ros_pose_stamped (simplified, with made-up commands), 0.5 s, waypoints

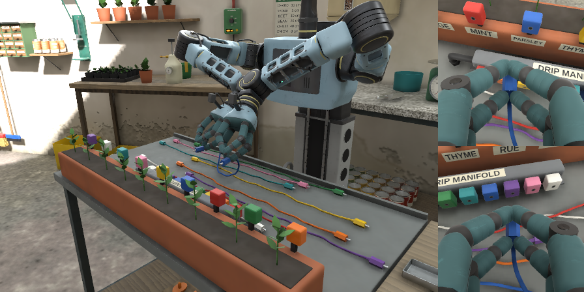R 497 -62 132, 75 -15 -64, -19 -98 1, 0, tips 19 -3 130, 19 5 132, -19 10 131, -19 -6 131. L 567 109 162, 73 17 -66, 22 -98 -1, 0, tips 19 2 129, 19 -7 131, -19 -10 130, -19 6 130. Base. Camera 1146 689 478, -65 -68 -34, -72 70 -3
right_pose: {position: {x: 0.4972, y: -0.0622, z: 0.1322}, orientation: {x: 0.902, y: -0.082, z: 0.422, w: 0.045}}
right_gripper: {position: 0.0000}
right_thumb: {thumb_x: 0.0186, thumb_y: -0.0031, thumb_z: 0.1296}
right_index: {index_x: 0.0186, index_y: 0.0052, index_z: 0.1317}
right_middle: {middle_x: -0.0186, middle_y: 0.0101, middle_z: 0.1312}
right_ring: {ring_x: -0.0186, ring_y: -0.0060, ring_z: 0.1310}
left_pose: {position: {x: 0.5667, y: 0.1086, z: 0.1615}, orientation: {x: -0.906, y: -0.097, z: -0.410, w: 0.051}}
left_gripper: {position: 0.0000}
left_thumb: {thumb_x: 0.0186, thumb_y: 0.0019, thumb_z: 0.1295}
left_index: {index_x: 0.0186, index_y: -0.0065, index_z: 0.1312}
left_middle: {middle_x: -0.0186, middle_y: -0.0097, middle_z: 0.1304}
left_ring: {ring_x: -0.0186, ring_y: 0.0064, ring_z: 0.1305}
base: {forward: 0.0000, left: 0.0000, turn_left: 0.000}

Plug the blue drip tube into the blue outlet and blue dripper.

right_pose: {position: {x: 0.5413, y: -0.0395, z: 0.0606}, orientation: {x: 0.906, y: 0.000, z: 0.423, w: 0.000}}
right_thumb: {thumb_x: 0.0186, thumb_y: 0.0298, thumb_z: 0.1021}
right_index: {index_x: 0.0186, index_y: -0.0417, index_z: 0.0807}
right_middle: {middle_x: -0.0186, middle_y: -0.0378, middle_z: 0.0836}
right_ring: {ring_x: -0.0186, ring_y: 0.0398, ring_z: 0.0830}
left_pose: {position: {x: 0.6193, y: 0.1015, z: 0.1390}, orientation: {x: -0.912, y: -0.005, z: -0.411, w: 0.007}}
left_thumb: {thumb_x: 0.0186, thumb_y: -0.0306, thumb_z: 0.1017}
left_index: {index_x: 0.0186, index_y: 0.0405, index_z: 0.0816}
left_middle: {middle_x: -0.0186, middle_y: 0.0370, middle_z: 0.0845}
left_ring: {ring_x: -0.0186, ring_y: -0.0397, ring_z: 0.0827}
